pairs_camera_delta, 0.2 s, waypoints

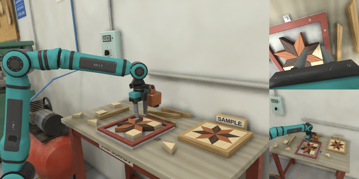R 34 122 1130, 7 97 23, 75 -20 63, 49. Camera 1291, -7 -97 -22

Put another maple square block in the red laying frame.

position x=-52 y=-18 z=+38 rotation rx=+0.1 ry=+0.4 rz=+0.1 grip=+22
